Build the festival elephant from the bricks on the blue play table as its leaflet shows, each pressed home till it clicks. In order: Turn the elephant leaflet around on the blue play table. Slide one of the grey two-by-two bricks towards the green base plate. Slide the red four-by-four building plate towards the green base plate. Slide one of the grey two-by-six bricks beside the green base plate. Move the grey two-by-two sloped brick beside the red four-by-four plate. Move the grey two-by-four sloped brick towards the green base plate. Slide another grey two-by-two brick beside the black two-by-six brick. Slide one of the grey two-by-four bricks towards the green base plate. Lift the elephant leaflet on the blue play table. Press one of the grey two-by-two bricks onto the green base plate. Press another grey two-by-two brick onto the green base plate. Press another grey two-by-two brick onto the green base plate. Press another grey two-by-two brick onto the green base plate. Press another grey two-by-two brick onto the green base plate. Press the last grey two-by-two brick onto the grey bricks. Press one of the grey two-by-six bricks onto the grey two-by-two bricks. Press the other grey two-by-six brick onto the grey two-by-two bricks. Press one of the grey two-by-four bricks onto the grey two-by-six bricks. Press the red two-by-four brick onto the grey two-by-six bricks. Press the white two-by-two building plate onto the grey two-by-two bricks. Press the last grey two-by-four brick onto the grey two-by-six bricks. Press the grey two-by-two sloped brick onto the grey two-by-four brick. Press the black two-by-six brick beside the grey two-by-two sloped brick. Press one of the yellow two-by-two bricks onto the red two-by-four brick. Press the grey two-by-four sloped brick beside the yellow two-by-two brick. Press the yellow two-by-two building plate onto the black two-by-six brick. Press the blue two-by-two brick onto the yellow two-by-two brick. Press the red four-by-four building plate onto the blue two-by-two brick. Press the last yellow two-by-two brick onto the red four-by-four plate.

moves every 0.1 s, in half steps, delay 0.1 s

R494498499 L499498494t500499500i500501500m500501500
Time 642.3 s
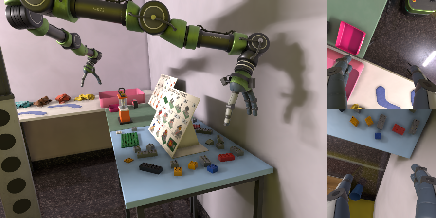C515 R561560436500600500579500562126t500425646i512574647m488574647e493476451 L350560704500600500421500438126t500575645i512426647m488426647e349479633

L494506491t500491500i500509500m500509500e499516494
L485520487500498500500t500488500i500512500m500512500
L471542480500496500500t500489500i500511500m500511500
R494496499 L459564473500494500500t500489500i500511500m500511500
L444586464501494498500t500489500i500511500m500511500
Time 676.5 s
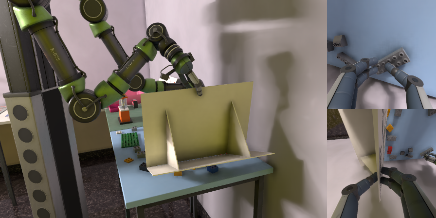C515 R527539450547587515469500595000t500489644i512506646m488502644e429542437 L546613558519595477473528592015t500516645i512484646m488485646e454540543

L405500465
L401498464
L401500464t500501500
L401500462
L401500462
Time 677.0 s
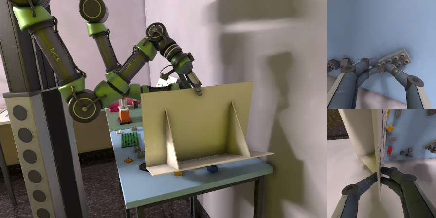C515 R527539450547587515469500595000t500489644i512506646m488502644e429542437 L529613552519595477473528592015t500517645i512484646m488485646e437545540

L399498464
L399498464
L401500464
L401500464
L401500464
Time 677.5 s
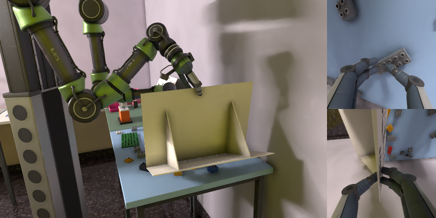C515 R527539450547587515469500595000t500489644i512506646m488502644e429542437 L505613543519595477473528592016t500517645i512484646m488485646e411546538

L401498464
L401500464
L403500463t500499500
L408500466
L419500470
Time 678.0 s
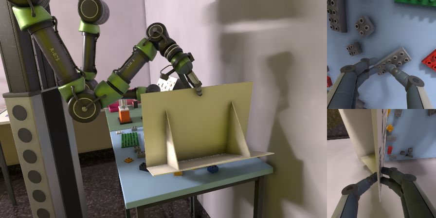C515 R527539450547587515469500595000t500489644i512506646m488502644e429542437 L487613536519595477473528592015t500517645i512484646m488485646e395543540

L437498478
L455498484t500501500
L473498492
hold
L496500499
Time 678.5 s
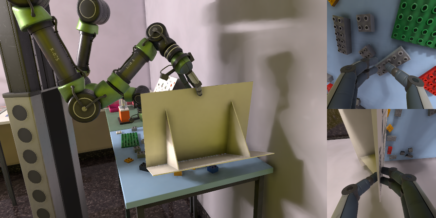C515 R527539450547587515469500595000t500489644i512506646m488502644e430542437 L474613531519595477473528592015t500517645i512484646m488485646e384539545

hold
hold
hold
hold
L498502500
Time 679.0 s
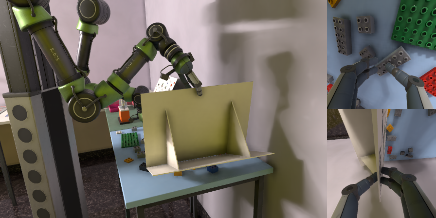C515 R527539450547587515469500595000t500489644i512506646m488502644e430542437 L473613531519595477473528592015t500516645i512484646m488485646e384539545

hold
hold
Lt500500501
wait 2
L498490499t500501501
L498482499
L498470499t500501500
L501466498500500498500
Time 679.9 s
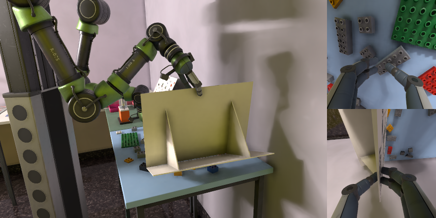C515 R527539450547587515469500595000t500489644i512506646m488502644e430542437 L473611531519595477473528592015t500517646i512484646m488485646e384539545

L514466497495498481500
L536470494492496465500
L573470485489496462500
L611468476489498472500
L641472469492500485500
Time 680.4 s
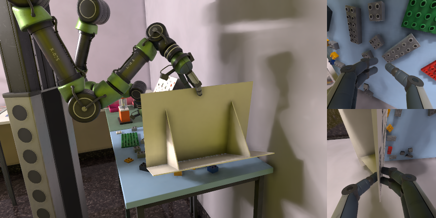C515 R527539450547587515469500595000t500489644i512506646m488502644e430542437 L482604530535590473477536590015t500517646i512484646m488485646e381538546

L652478466495500495500
L654486466496500499500
L655488468496500501500
L654492472497502503500
L655494478497502505500
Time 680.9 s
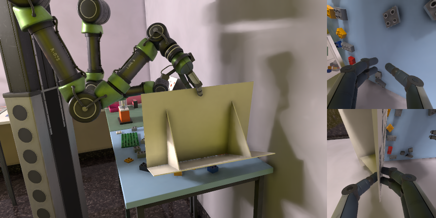C515 R527539450547587515469500595000t500489644i512506646m488502644e430542437 L518601522538587469479541589015t500517646i512484646m488485646e416546539

L655500484499502506500
L654504493499500506500
L649510504498502509500
L639512517498502509500
L617514528498502509500
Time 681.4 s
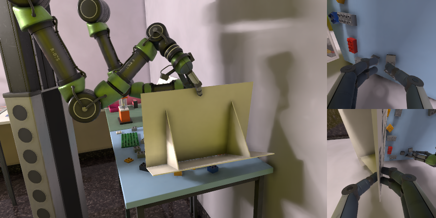C515 R527539450547587515469500595000t500489644i512506646m488502644e429542437 L551603521532589467478541588015t500517646i512484646m488485646e452541534

L592514534500502508500
L562512535499500506500
L540510530499500504500
L519506518
hold
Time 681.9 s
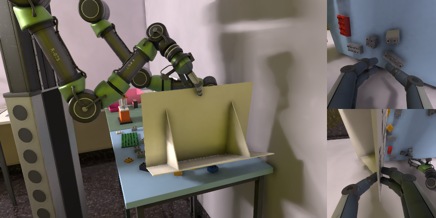C515 R527539450547587515469500595000t500489644i512506646m488502644e429542437 L566606528527590465476541588015t500517646i512484646m488485646e470532536

hold
hold
hold
hold
hold
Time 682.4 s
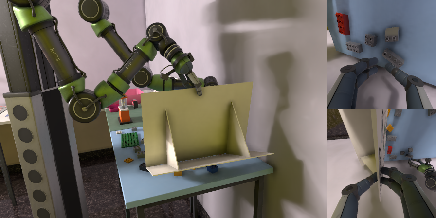C515 R527539450547587515469500595000t500489644i512506646m488502644e429542437 L566606528527590466476541588015t500517646i512484646m488485646e470532536

L498512500
L498528500
L498536500
L498530500
L498518500
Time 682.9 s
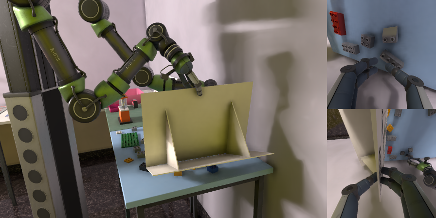C515 R527539450547587515469500595000t500489644i512506646m488502644e429542437 L566611528527590466476541588015t500517646i512484646m488485646e471531536

L496508501
L487502507
L475500518
L459500536
L447500554
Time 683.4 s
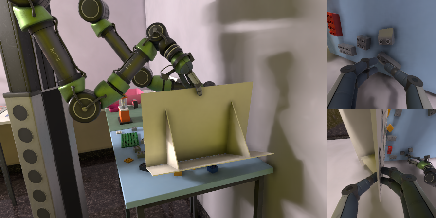C515 R527539450547587515469500595000t500489644i512506646m488502644e429542437 L564612530527590466476541588013t500514645i512484646m488485646e470532536

Rt500511495m500492496 L436500570
L432498578
L429498582
L428498580
L428498580
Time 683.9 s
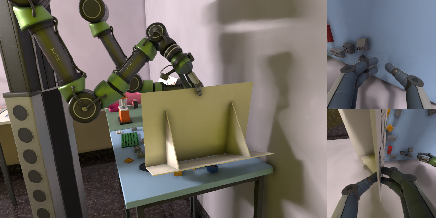C515 R527539450547587515469500595000t500489644i512506646m488503644e429542437 L549612547527590465476541588015t500517646i512484646m488485646e453540542

L426498579
L424498579
L424500577
L421500576
L420500572
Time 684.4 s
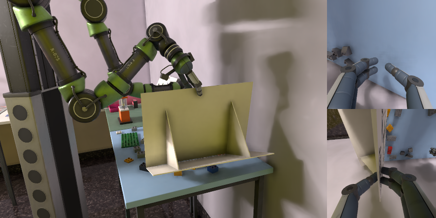C515 R527539450547587515469500595000t500489644i512506646m488503644e429542437 L533612564527590465476541588015t500517646i512484646m488485646e440544544

L417498569
L415498567
L412498564
L409498560
L406498555
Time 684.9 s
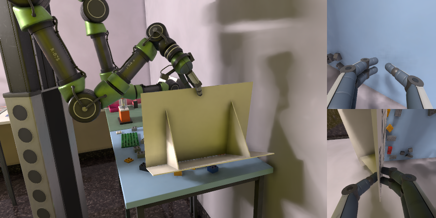C515 R527539450547587515469500595000t500489644i512506646m488503644e429542437 L515612579527590465476541588015t500517646i512484646m488485646e428546542

L403498549
L399498542
L398498536
L396500529
L394500521
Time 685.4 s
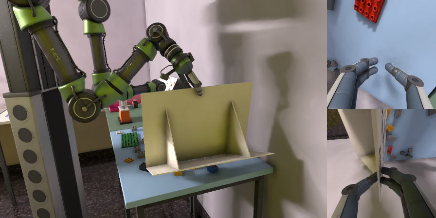C515 R527539450547587515469500595000t500489644i512506646m488503644e429542437 L494612588527590465476541588015t500517646i512484646m488485646e417546536

L392500511
L391498501
L400498493
L410498486
L431500485
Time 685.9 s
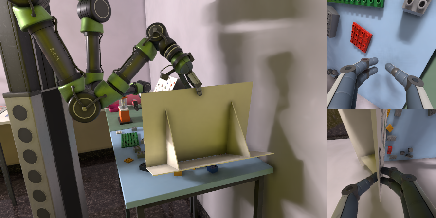C515 R527539450547587515469500595000t500489644i512506646m488503644e429542437 L474612589527590465476541588015t500517646i512484646m488485646e410545526

L450500489
L471500492
hold
hold
hold
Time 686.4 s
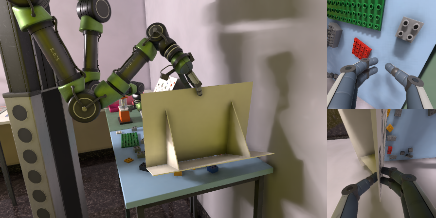C515 R527539450547587515469500595000t500489644i512506646m488503644e430542437 L466612587527590466476541588015t500517646i512484646m488485646e408544519

L498490500
L498480500
L498468500
L504466499502502500500
L529464501508504498500
L558468501514508499500
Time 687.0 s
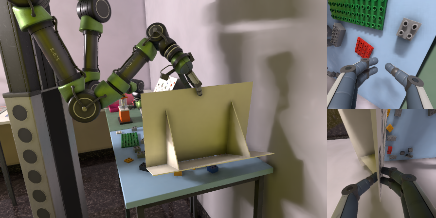C515 R527539450547587515469500595000t500489644i512506646m488503644e430542437 L466607587527590466477540589015t500517646i512484646m488485646e407544519

L592470491522510497500
L615474473524512496500
L626476450524512496500
L626480433524512498500
L625484421522510499500
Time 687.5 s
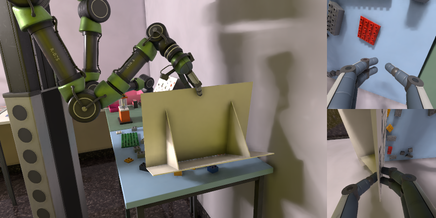C515 R527539450547587515469500595000t500489644i512506646m488503644e429542437 L485602584526594477483527595015t500517646i512484646m488485646e405545527

L623488412522510497500
L624490405520510497500
L622494399520510497500
L621498396520510499500
L620500392520512499500
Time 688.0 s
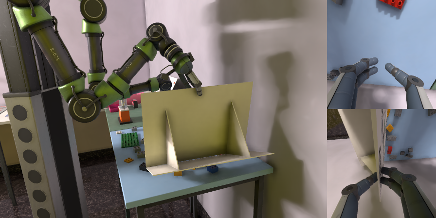C515 R527539450547587515469500595000t500489644i512506646m488503644e429542437 L515600564525597493492509599015t500517646i512484646m488485646e419546538

L620504390521512501500
L620506388521512501500
L616510391521512501500
L611512396523512501500
L596514412521512501500
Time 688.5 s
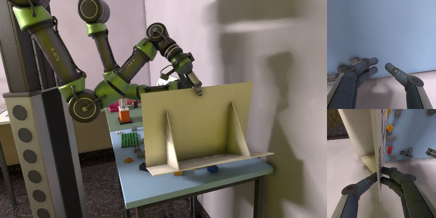C515 R527539450547587515469500595000t500489644i512506646m488503644e429542437 L539602543524597506499494600015t500517646i512484646m488485646e440544535

L578514428519510502500
L555514452515508503500
L536510469511506502500
L517506486
L505502495502502500500
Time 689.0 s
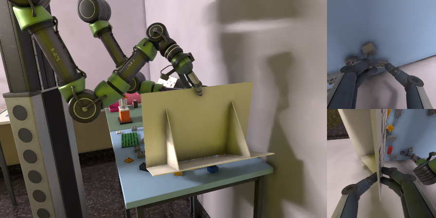C515 R527539449547587515469500595000t500489644i512506646m488503644e429542437 L555605529523596518506481598015t500517646i512484646m488485646e460537526

hold
hold
hold
hold
hold
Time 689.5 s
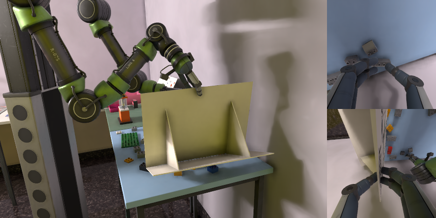C515 R527539450547587515469500595000t500489644i512506646m488503644e429542437 L556605528523596518507480598015t500517646i512484646m488485646e461536525

hold
hold
L498496500
hold
hold
hold
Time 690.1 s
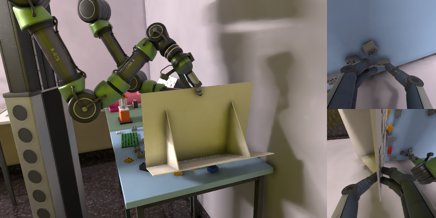C515 R527539450547587515469500595000t500489644i512506646m488503644e429542437 L556605528523596518507480598015t500517646i512484646m488485646e461536525

L496498499496490499500t500504500i500496500m500495500
L493500497490478500500t500513500i500488500m500487500
L488502493484460502500t500515500i500486500m500485500
L482506486478448503500i500489500
L479510482475440506500
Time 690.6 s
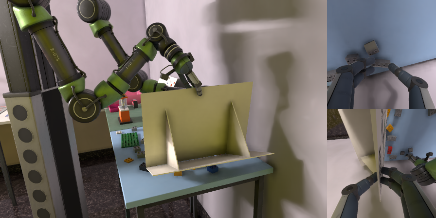C515 R527539450547587515469500595000t500489644i512506646m488503644e429542437 L556606528521596516497484599035t500527646i512475646m488475647e463535525

L479514480475438506500
L484514483479446507500
L487510489485458506500
L491506496493476504500
hold
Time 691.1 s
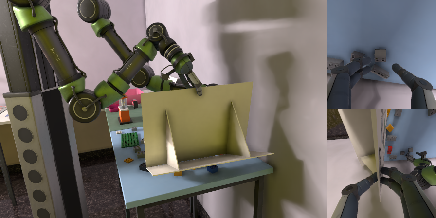C515 R527539450547587515469500595000t500489644i512506646m488503644e429542437 L552609524513599507457499590046t500532646i512469646m488469647e471530525

hold
hold
hold
hold
hold
L501512498498498500500
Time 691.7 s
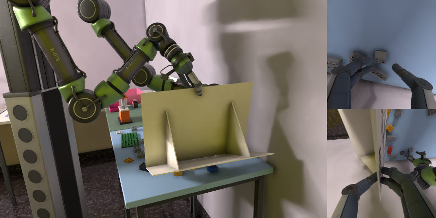C515 R527539450547587515469500595000t500489644i512506646m488503644e429542437 L552609524512599507453500588046t500532646i512469646m488469647e473529525

L503528495
L503536497
L500534498
hold
L496508499
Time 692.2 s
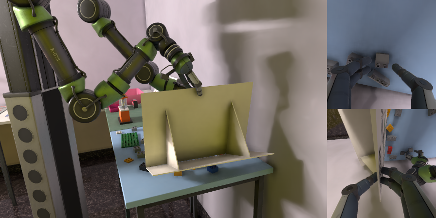C515 R527539450547587515469500595000t500489644i512506646m488503644e429542437 L552616523511599506452500588046t500532646i512469646m488469647e477526524

hold
hold
hold
L498506500t500495500i500504500m500504500
L498514500m500505500
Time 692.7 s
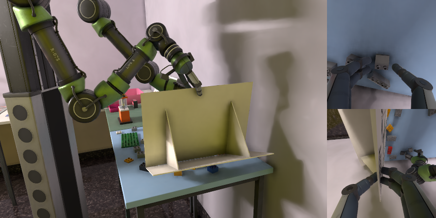C515 R527539450547587515469500595000t500489644i512506646m488503644e429542437 L552616523511599506452500588046t500532646i512469646m488469647e477526523

L498514500t500494500i500505500m500505500
Lt500494500i500505500m500505500
L496500501t500494500i500504500m500505500
Lt500494500i500504500m500505500
Lt500494500i500504500m500505500
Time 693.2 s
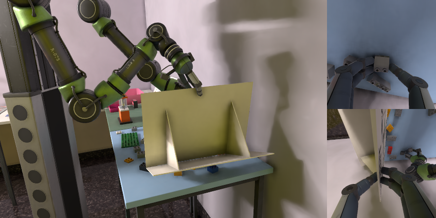C515 R527539450547587515469500595000t500489644i512506646m488503644e429542437 L553618523511599506452500588030t500523646i512476646m488476647e479524523

Lt500498499i500501500m500501500
Lt500490496i500507498m500508498
Lt500481491i500514495m500515494
Lt500475488i500520493m500521492
Lt500476489
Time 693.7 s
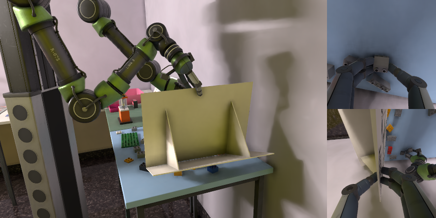C515 R527539450547587515469500595000t500489644i512506646m488503644e429542437 L552618523511599506452500588026t500520644i512477646m488477647e479524523

Lt500477490i500520493m500521492
L498496500
L498488500
L498476500
L496460501
L496448499500498498500
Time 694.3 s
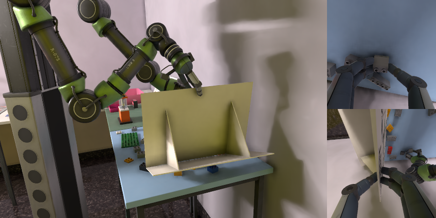C515 R527539450547587515469500595000t500489644i512506646m488503644e429542437 L553616523511599506452500588026t500520644i512477646m488477647e478525523

L492454502495488489500
L486470503489476480500
L475484508482458467500
L465486510474444459500
L450486514467428456500
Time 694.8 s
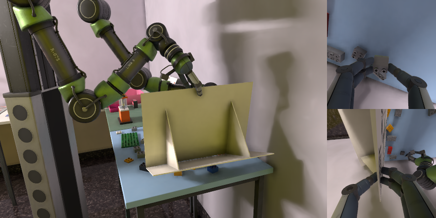C515 R527539450547587515469500595000t500489644i512506646m488503644e429542437 L550609524527596501436517575026t500520644i512477646m488477647e463536528

L439484518460418460500
L425486522455410467500
L416488526451406475500
L406490528452404487500t500478491i500521492m500522492
L400492530452402495500
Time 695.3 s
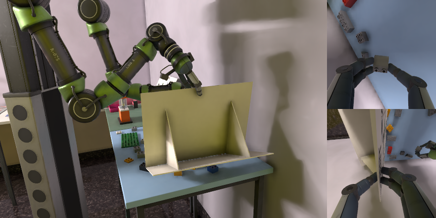C515 R527539450547587515469500595000t500489644i512506646m488503644e429542437 L537606528549587498415549520026t500520644i512477646m488477647e441544535

L394494531453402503500
L390498530454402507500
L390500530456402512500
L390502532459400516500
L394506531462400521500
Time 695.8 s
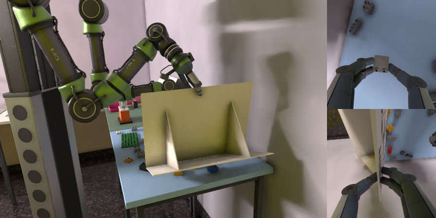C515 R527539450547587515469500595000t500489644i512506646m488503644e429542437 L512605535544590504432537436026t500520644i512477646m488477647e413546537

L398508530465400527500
L406510528468400532500
L412512527471400535500
L420514525474400539500
L427516523477404542500
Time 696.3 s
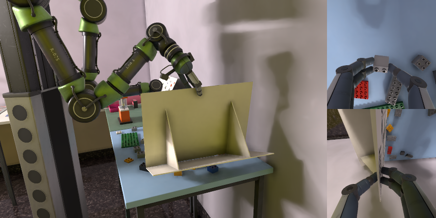C515 R527539450547587515469500595000t500489644i512506646m488503644e429542437 L493608541521598506485510402026t500520644i512477646m488477647e401545533

L441516520481412541500
L454514515486426538500
L468512512491442531500
L479510507495460524500
L489520505497476513500
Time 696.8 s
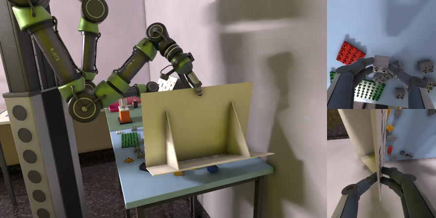C515 R527539450547587515469500595000t500489644i512506646m488503644e430542437 L481611545491600498541501409026t500520644i512477646m488477647e399544530

L494530501
L496532501
L498526500
L498518500
L498512499
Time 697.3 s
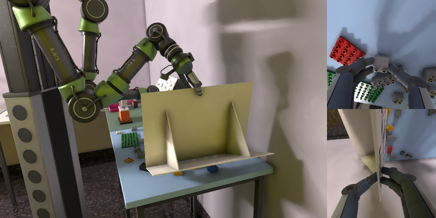C515 R527539450547587515469500595000t500489644i512506646m488503644e429542437 L480617545487599496547502412026t500520644i512477646m488477647e401544530

hold
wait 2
Lt500484494i500516495m500517494
Lt500494498i500506498m500506498
Lt500501500i500499500m500499500
Lt500502500i500498500m500498500
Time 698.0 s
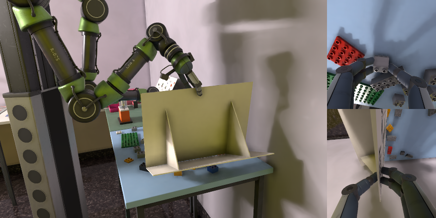C515 R527539450547587515469500595000t500489644i512506646m488503644e429542437 L480618545487599496547502412026t500521645i512477646m488477647e401544530

Lt500503500i500497500m500497500
Lt500503500i500496500m500496500
Lt500506500i500496500m500496500
Li500498500
Lt500504501m500499500
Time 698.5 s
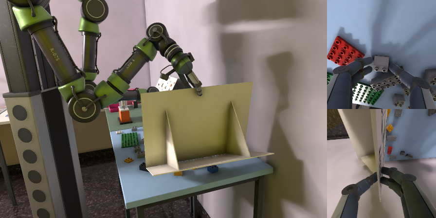C515 R527539450547587515469500595000t500489644i512506646m488503644e429542437 L480618545487599496547502412038t500527645i512472646m488472647e401544530

hold
hold
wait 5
L498490500t500508500i500492500m500492500
L498478500t500517500i500483500m500484500
L498460500t500520500i500480500m500480500
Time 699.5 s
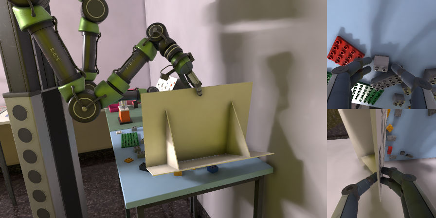C515 R527539450547587515469500595000t500489644i512506646m488503644e429542437 L480617545488599496547502412055t500537646i512465647m488465647e401544530

L500450498500504498500i500485500
L503456497500520492500
L511470495503540485500
L521480495508562471500
L531482493512578462500
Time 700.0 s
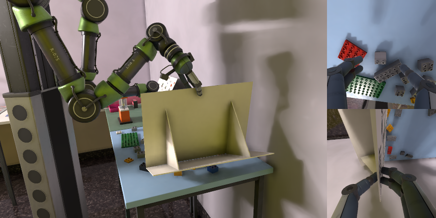C515 R527539450547587515469500595000t500489644i512506646m488503644e429542437 L482609544495600499530501404083t500551646i512451647m488451647e400544530

L541484490517586457500
L547484489521590456500
L557486489525592459500
L565486487528594461500
L573488487531594466500
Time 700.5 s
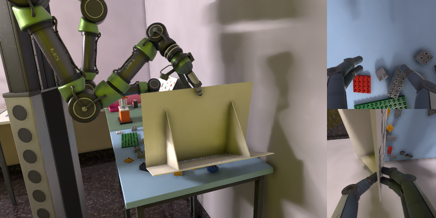C515 R527539450547587515469500595000t500489644i512506646m488503644e429542437 L493606543526596507472514405083t500551646i512450647m488450647e400544532

L579490486532596470500
L587492486534596478500
L593492484536598485500
L599494483538596489500
L601496483539596493500
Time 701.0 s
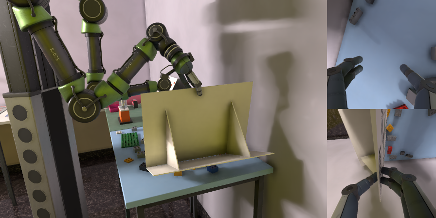C515 R527539450547587515469500595000t500489644i512506646m488503644e429542437 L512604540547588502423542452083t500551646i512450647m488450647e411546537

L601498483541594492500
L603498482543594492500
L601500483544594494500
L601500483545594500500
L597502484545592508500
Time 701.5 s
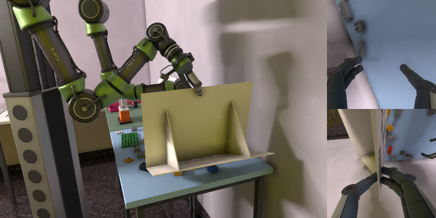C515 R527539450547587515469500595000t500489644i512506646m488503644e429542437 L536604536550587494420549534083t500551646i512450647m488450647e436545537

L594504482544592514500
L589506483542592521500
L583506485540592523500
L575508487537592526500
L567510488534592529500
